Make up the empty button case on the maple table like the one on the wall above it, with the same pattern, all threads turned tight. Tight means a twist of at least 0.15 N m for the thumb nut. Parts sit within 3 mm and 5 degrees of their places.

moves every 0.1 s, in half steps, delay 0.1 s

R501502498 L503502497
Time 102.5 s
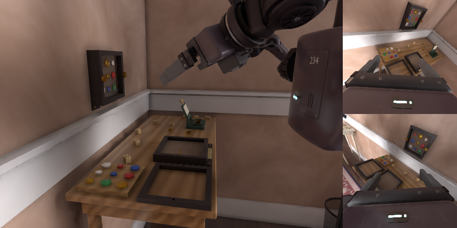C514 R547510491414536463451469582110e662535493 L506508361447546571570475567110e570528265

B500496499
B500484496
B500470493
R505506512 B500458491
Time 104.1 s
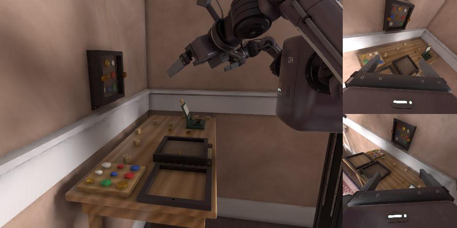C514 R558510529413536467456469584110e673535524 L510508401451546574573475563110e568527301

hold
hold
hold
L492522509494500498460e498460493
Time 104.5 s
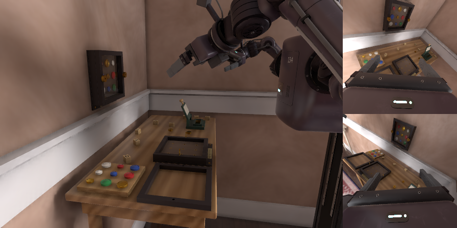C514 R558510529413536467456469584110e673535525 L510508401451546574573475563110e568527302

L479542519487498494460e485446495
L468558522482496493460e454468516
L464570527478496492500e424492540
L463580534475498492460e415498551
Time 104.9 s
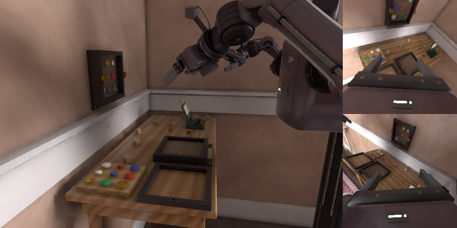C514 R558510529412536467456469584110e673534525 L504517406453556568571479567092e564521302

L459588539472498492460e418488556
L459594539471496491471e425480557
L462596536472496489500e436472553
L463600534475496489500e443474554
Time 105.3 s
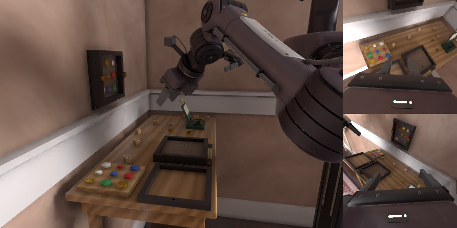C514 R557510529413536467456469584110e673535525 L494536414456572554569488572041e548520313

L464602530477496490500e451472551
L469600526478498492500e457472550
L473596522480498493500e461486551
L480584517484498494500e469502542
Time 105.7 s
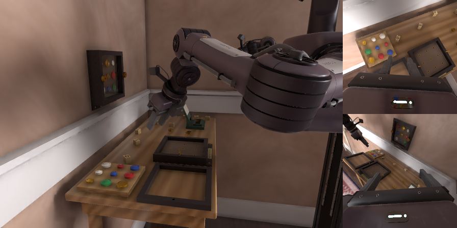C514 R558511529412536467456469584110e673535525 L486557420460583539566496575041e537515323

L490562512490498497500
L496540505494498498500
L500518500
hold
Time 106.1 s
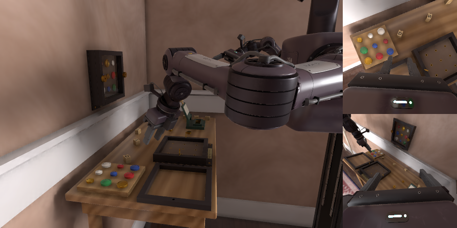C514 R558510529412536467456469584110e673535525 L483569423462587532565500576041e533516331

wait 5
L503502497
hold
hold
L483506496500496500490
L462510492502490501500
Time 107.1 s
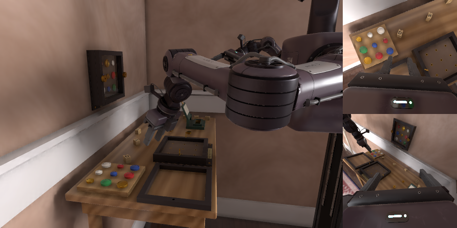C514 R558510529413536467456469584110e673535525 L484569423462587533565500576041e533517330

L445514487502484501500
L432516484500480503500
L425516483502478504500
L423516482502478504500
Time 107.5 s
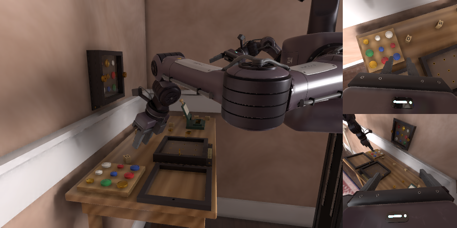C514 R558510529413536467456469584110e673535525 L472572420458586528556500583031e531518333

L422516480502476504500
L423518482502476504500
L425520483502478504500
L428524483500478503500
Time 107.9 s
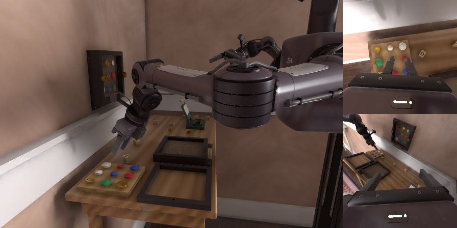C514 R558510529413536467456469584110e673535525 L455575417452585521541500591031e528519339

L439536485500482503500
L457548489502488501500
L477546493502492501500
L493536496
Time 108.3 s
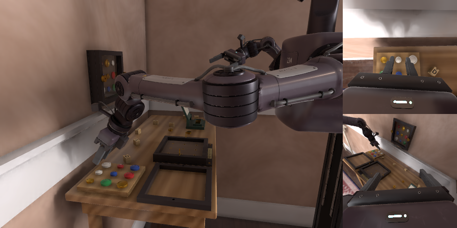C514 R558511529413536467456469584110e673535525 L441583414449584515529500596031e526521347

L500520497
L501506498
hold
hold
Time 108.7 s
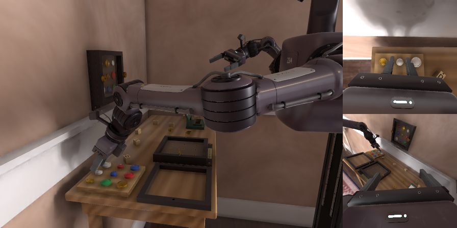C514 R558510529412536467456469584110e673535525 L440588414448584515527500596031e526523348

L503512497
L504520498
L503522497
L501516498
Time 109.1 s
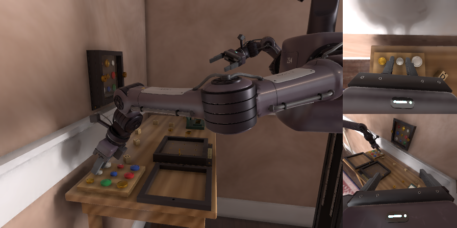C514 R558510529413536467456469584110e673535525 L440590414448584515527500596031e526524348

hold
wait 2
L501502498500500500469
hold
hold
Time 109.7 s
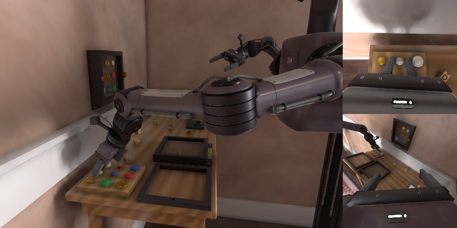C514 R558510529413536467456469584110e673535525 L440592414448584515527500596031e526525348

hold
hold
hold
L501490498
L501470498
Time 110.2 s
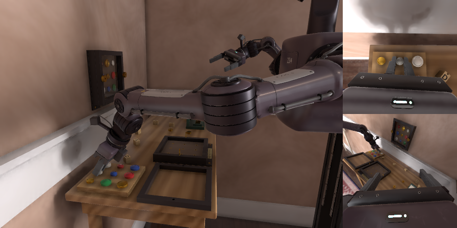C514 R558510529413536467456469584110e673535525 L440592414448584515527500596021e526525348

L512454510502502501500
L534450531500504500500
L552460553500506500500
L568482569500508500500
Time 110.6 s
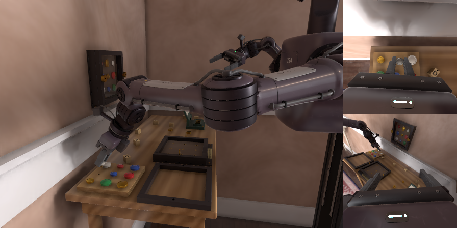C514 R558510529413536467456469584110e673535525 L443583417448584516529500596020e526522347

L575500575500510500500
L574502577500510500500
L576502578500510500500
L577502576500510500500e492496543
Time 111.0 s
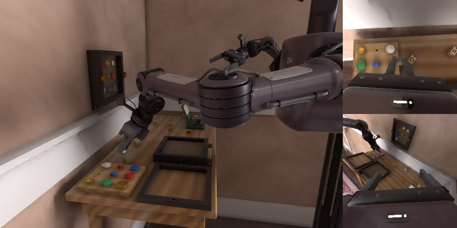C514 R558510529413536467456469584110e673535525 L459581433449584519535500594020e525522352

L577502576500510500500e492496546
L575502575500510500500e493494552
L577504576501510498500
L574500577500510500500
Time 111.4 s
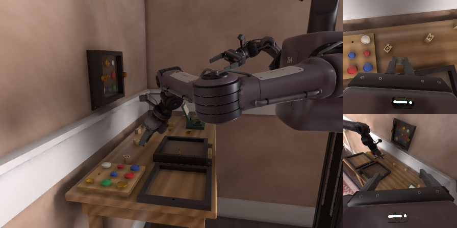C514 R558511529413536467456469584110e673535524 L475581451450584523542500591020e523523362

L576500578500512500500
L577500576500512500500
L574510571500510500500
L563524562500508500500
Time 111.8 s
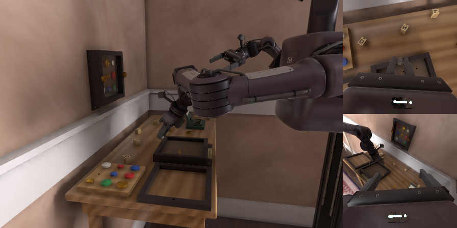C514 R558511529413536467456469584110e673535525 L492581468453584527550500587020e523524375

L543532545
L521536521
L507530504503502500500
L503514500
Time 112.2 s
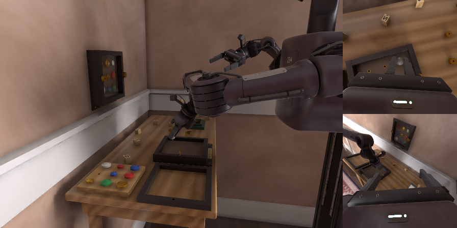C514 R558511529413536467456469584110e673535525 L501587479454584528553501585020e525526385

L501504498500500500500
hold
hold
L503502497
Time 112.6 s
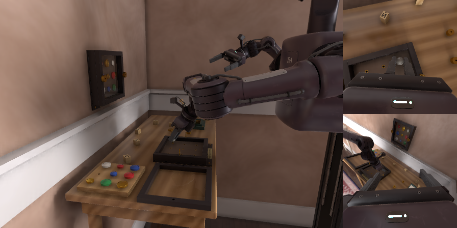C514 R558510529412536467456469584110e673535525 L501589479454584529553500585020e526527384

L503506497
L501510498
L501512498
L501514498
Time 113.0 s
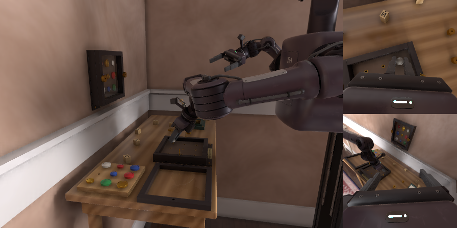C514 R558510529413536467456469584110e673535525 L502590479454584529553500585020e526528384

L500514497
hold
hold
hold
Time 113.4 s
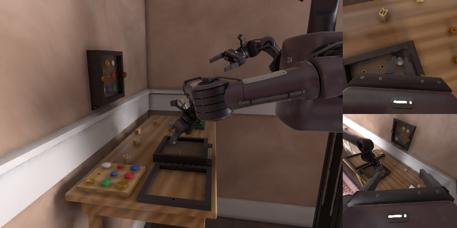C514 R558510529412536467456469584110e673535525 L502591479454584529553500585021e526529384

L503504497500500500521
hold
hold
hold
hold
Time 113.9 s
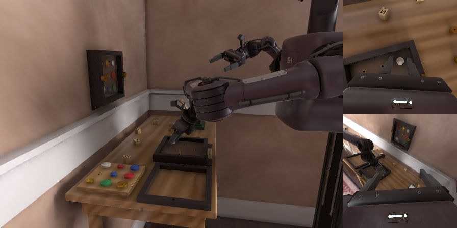C514 R558510529413536467456469584110e673535525 L502592479454584529553500585041e526529384

hold
L500490497
L498472496
L490462478500498500500
L478462449500494500500
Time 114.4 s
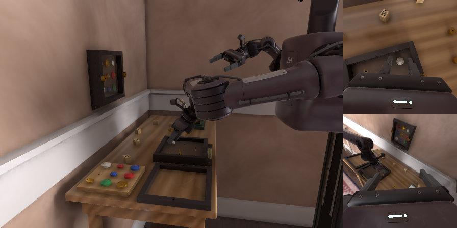C514 R558511529413536467456469584110e673535525 L501589479454584529553500585042e525528384

L464472425500490500500e484462444
L457488408500488500500e488466431
L456500401498488499500e493480423
L456504401498488499500
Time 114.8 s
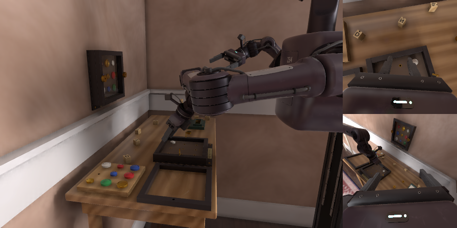C514 R558510529413536467456469584110e673535524 L494583464452584526547500588042e523522372

L454502403500488500500
L454502403500488500500
L456500401500488500500
L456500401501486498500
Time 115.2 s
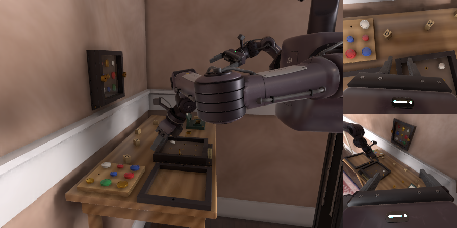C514 R558510529413536467456469584110e673535525 L484583442450584521539500592042e524522354

L456502401498486499500
L454502403498488499500
L454502403500488500500
L456502401500488500500
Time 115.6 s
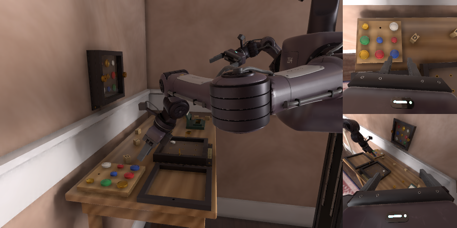C514 R558510529413536467456469584110e673535525 L474583421449585516530500595042e529521338

L457504405500488500500
L461510414500488500500
L471518436500492500500
L483526462500496500500
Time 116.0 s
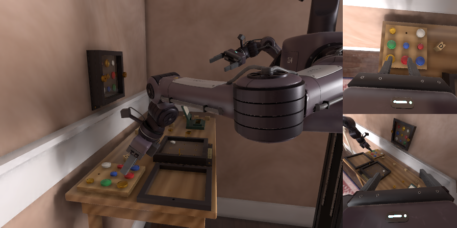C514 R558510529413536467456469584110e673535525 L465584401448585511521500598042e536520327

L494524482
hold
hold
hold
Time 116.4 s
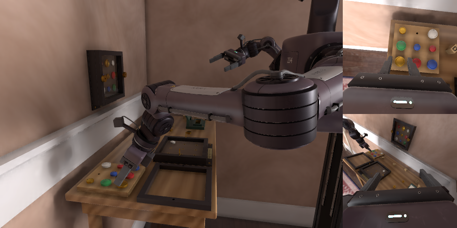C514 R558510529413536467456469584110e673535525 L463588395448585510519500598042e537521325

hold
L500512500
L501522498
L501522498
L501516498
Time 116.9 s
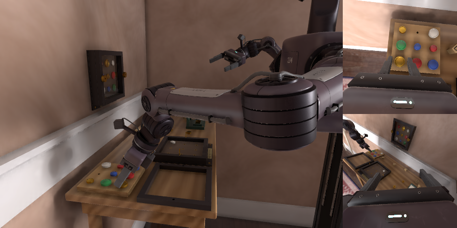C514 R558510529413536467456469584110e673535525 L463590395448585510519500598042e537522325

hold
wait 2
L501502498500500500460
hold
hold
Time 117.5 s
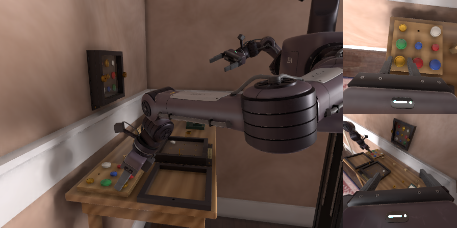C514 R558510529413536467456469584110e673535525 L463592395448585510519500598042e537523325

hold
hold
hold
L501490498
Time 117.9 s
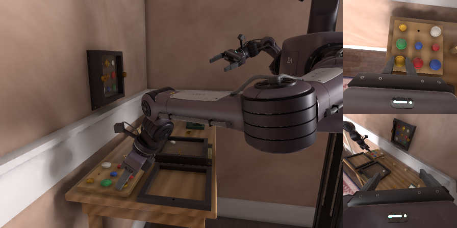C514 R558510529413536467456469584110e673535525 L463592395448585510519500598030e537523325

L501470498
L508454515
L525450542500504500500
L536462568500508500500
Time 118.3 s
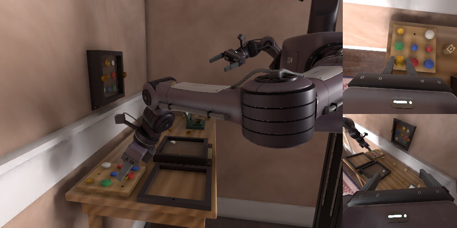C514 R558510529413536467456469584110e673535525 L464584398448585511520500598030e537521325

L545484586498510499500
L550498595498512499500
L551502597500512500500
L553502595502512501500e472496566
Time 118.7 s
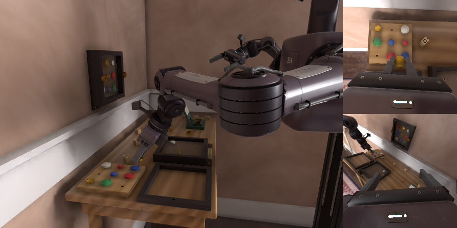C514 R558511529413536467456469584110e673535525 L474581417450585514528500596030e531521335

L554502597500512500500e470478572
L554502597500514500500e472460576
L551502597500514500500e476460580
L553502595501512498500e484472584
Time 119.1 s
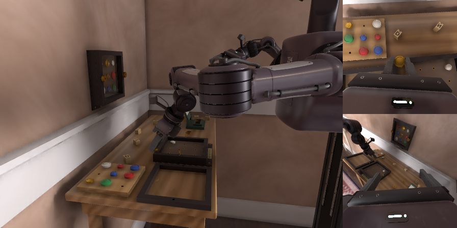C514 R558511529413536467456469584110e673535524 L485581439451585519537501593030e525517350

L553500595501512498500e487466586
L549508590502512501500e495476583
L543520579502510501500
L533532557500506500500
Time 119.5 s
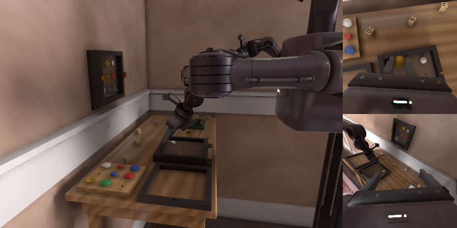C514 R558511529412536467456469584110e673535525 L496582460453585524545500589030e522512369

L516538527500504500500
L505530507
L501514498
hold
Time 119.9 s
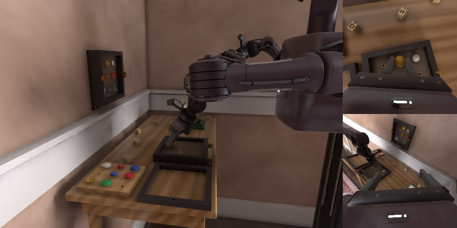C514 R558510529413536467456469584110e673535525 L499588466454585524547501588030e522516376

hold
hold
L501504498
L501506498
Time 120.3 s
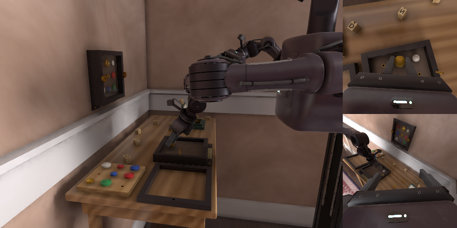C514 R558510529412536467456469584110e673535525 L499588466454585525547500588030e522516376

L501510498
L501512498
L501514498
L500512497
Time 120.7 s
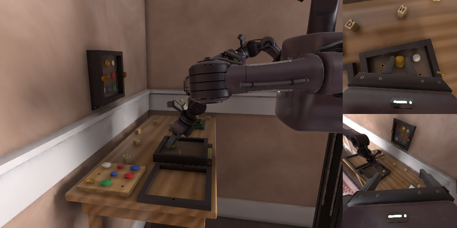C514 R558510529413536467456469584110e673535525 L499590466454585525547500588030e523517377

L500508497
hold
L503504497
hold
L503504497500500500510
L501504498500500500509
hold
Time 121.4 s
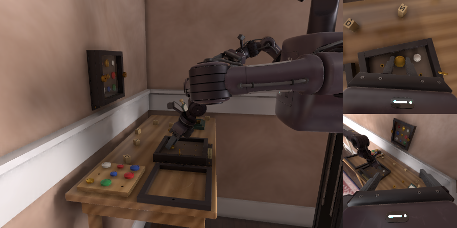C514 R558511529413536467456469584110e673535525 L499591466453585525547500588030e523517376

hold
L501498498
L500484497
L495468493
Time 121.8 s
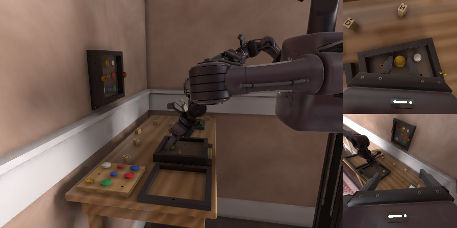C514 R558511529413536467456469584110e673535525 L499592466453585525547500588039e523518377

L478462476500498500500
L460464458500496500500
L444480442500494500500
L434494433502494501500
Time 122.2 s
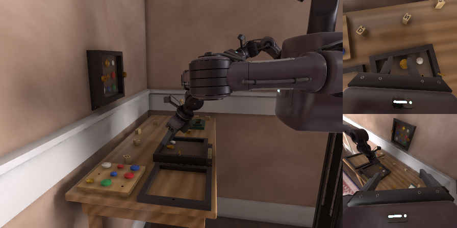C514 R558510529412536467456469584110e673535525 L494584462453585524546500589039e522514372

L431500430502494501500
L429500429502494501500
L429500432502494501500
L431502430500494500500
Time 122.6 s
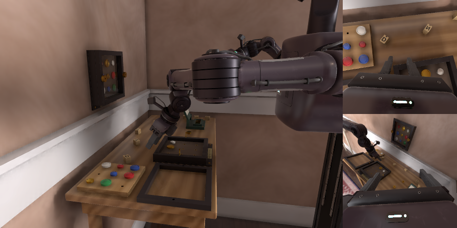C514 R558510529413536467456469584110e673535525 L479583447451585522542500591039e523513358

L431502430500494500500e507486461
L432502431500494503500
L440506438500496503500
L449514449502496501500
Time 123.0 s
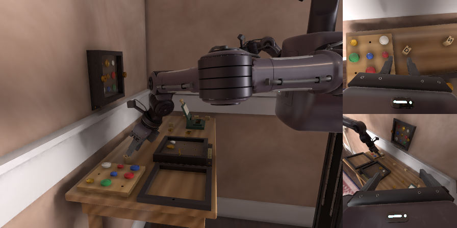C514 R558510529413536467456469584110e673535524 L463583432450584520538500593039e525512349

L466522466
L484526481
L497516492
hold
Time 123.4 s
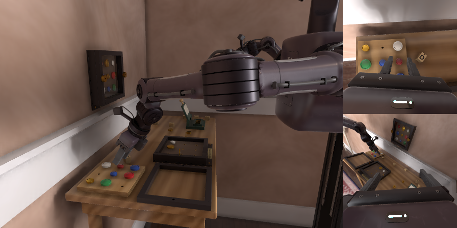C514 R558510529413536467456469584110e673535524 L455587424449584520536500593039e526514346

hold
L503512500
L503520500
L501522498
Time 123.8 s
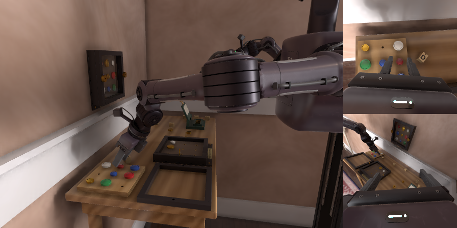C514 R558510529412536467456469584110e673535524 L456588424449584520536500593039e526514346

L501514498
L501508498
hold
hold
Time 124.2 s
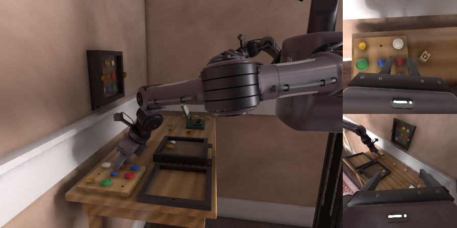C514 R558510529413536467456469584110e673535524 L456592424449584520536500593039e526516346

hold
L501500498500500500461
hold
hold
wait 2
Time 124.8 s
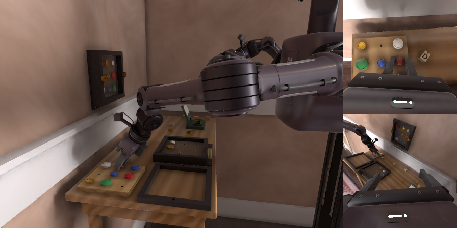C514 R558510529413536467456469584110e673535524 L456592424449584520536500593023e526516346

hold
L501492498
L501472498
L513456506
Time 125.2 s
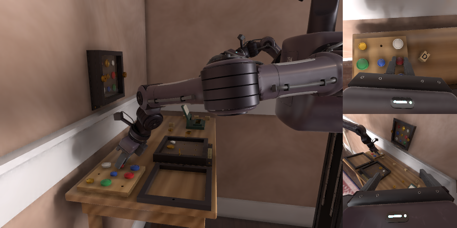C514 R558510529413536467456469584110e673535524 L456590424449584520536500593021e526516346

L534450521500498500500
L557462538
L575480551
L584498556500498500500
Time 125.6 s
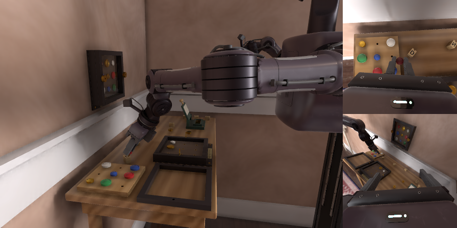C514 R558510529412536467456469584110e673535524 L465581430449584519535500594021e525512347

L585502560e487488546
L585504560500498500500e489490556
L585502557
L581510553500498500500e492488564
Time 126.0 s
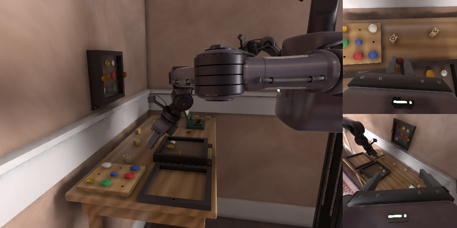C514 R558510529413536467456469584110e673535525 L483581444449584519534500594021e523511356

L570524547e495484564
L549534532e498492548
L524538515
L507528504
